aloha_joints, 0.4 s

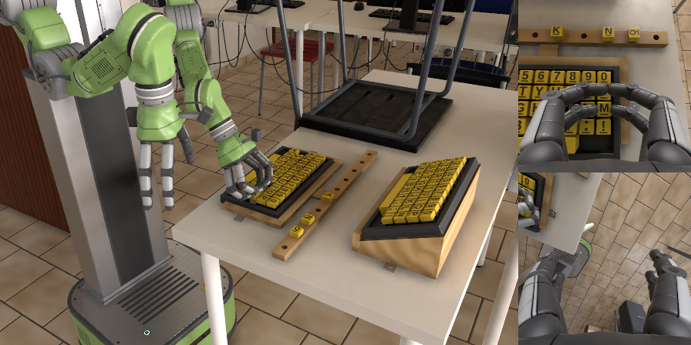R joints 1 0 28 91 108 162 162, 478 -197 210, 1 2 -100, 57 -82 -1, 126, tips 18 -74 147, 18 74 147, -18 74 147, -18 -74 147. L joints -34 -26 39 66 -10 -65 161, 463 53 45, 57 8 -82, 13 -99 0, 0, tips 18 10 127, 18 -4 126, -18 -16 131, -18 16 131. Torso joints 806. Base. Camera 1092 -634 653, -58 63 -51, 75 66 -4
[-0.598, -0.461, 0.686, 1.157, -0.181, -1.128, 2.807, 0.00, 0.018, 0.010, 0.127, 0.018, -0.004, 0.126, -0.018, -0.016, 0.131, -0.018, 0.016, 0.131, 0.010, -0.003, 0.481, 1.586, 1.890, 2.835, 2.831, 1.00, 0.018, -0.074, 0.147, 0.018, 0.074, 0.147, -0.018, 0.074, 0.147, -0.018, -0.074, 0.147, 0.806, 0.000, 0.000, 0.000]

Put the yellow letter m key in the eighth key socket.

[-0.599, -0.457, 0.677, 1.149, -0.188, -1.119, 2.811, 0.18, 0.018, 0.021, 0.131, 0.018, -0.020, 0.131, -0.018, -0.020, 0.131, -0.018, 0.020, 0.131, 0.010, -0.002, 0.484, 1.583, 1.888, 2.837, 2.829, 1.00, 0.018, -0.074, 0.147, 0.018, 0.074, 0.147, -0.018, 0.074, 0.147, -0.018, -0.074, 0.147, 0.806, 0.000, 0.000, 0.000]
